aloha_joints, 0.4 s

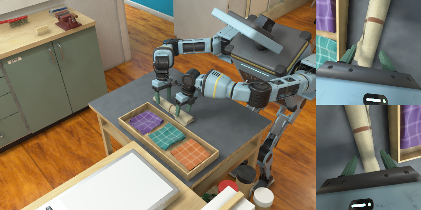R joints 114 53 -69 100 86 -93 -46, 562 -284 883, 14 14 -98, 99 0 14, 67. L joints 130 -8 -90 63 -90 82 -20, 560 -136 885, 14 -14 -98, -99 1 -15, 67. Torso joints 307. Base. Camera 1403 745 1890, -48 -62 -62, -76 65 -6
[2.261, -0.147, -1.568, 1.097, -1.566, 1.431, -0.342, 0.61, 1.984, 0.932, -1.200, 1.743, 1.508, -1.617, -0.800, 0.61, 0.307, 0.000, 0.000, 0.000]

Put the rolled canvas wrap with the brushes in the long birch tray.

[2.233, -0.150, -1.574, 1.078, -1.561, 1.421, -0.358, 0.61, 1.973, 0.927, -1.225, 1.724, 1.510, -1.602, -0.810, 0.61, 0.308, 0.000, 0.000, 0.000]
